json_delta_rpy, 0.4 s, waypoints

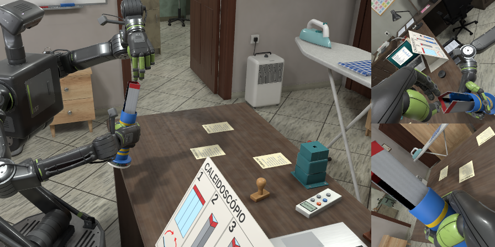R 452 -54 179, -61 79 -11, 79 58 -22, 14, tips 16 32 122, 21 61 123, 4 61 122, -12 59 119, -28 72 109. L 514 -51 362, 1 -1 -100, -54 84 -1, 7, tips 15 -36 124, 24 -58 125, 6 -58 125, -10 -40 66, -21 -39 60. Base. Camera 990 -1218 796, -23 87 -44, 97 26 0

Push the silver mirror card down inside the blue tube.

{"right": {"position": {"x": 39.8, "y": 25.8, "z": -23.9}, "rotation": {"roll": 8.3, "pitch": -11.2, "yaw": -4.2}, "grip": 0.00, "thumb": {"thumb_x": 3.2, "thumb_y": 18.3, "thumb_z": -6.0}, "index": {"index_x": -1.0, "index_y": -11.2, "index_z": -2.6}, "ring": {"ring_x": 0.3, "ring_y": -1.1, "ring_z": 0.0}, "little": {"little_x": 1.0, "little_y": -1.9, "little_z": -0.5}}, "left": {"position": {"x": 0.1, "y": 0.0, "z": -0.2}, "rotation": {"roll": 0.0, "pitch": 0.0, "yaw": 0.1}, "grip": 0.08, "thumb": {"thumb_x": 0.0, "thumb_y": 0.5, "thumb_z": 0.1}, "index": {"index_x": -0.2, "index_y": -0.3, "index_z": 0.1}, "middle": {"middle_x": 0.0, "middle_y": -0.2, "middle_z": 0.1}, "ring": {"ring_x": -0.1, "ring_y": 0.0, "ring_z": 0.1}, "little": {"little_x": 0.2, "little_y": 0.0, "little_z": 0.1}}, "base": {"forward": 0.1, "left": -0.2, "turn_left": 0.0}}
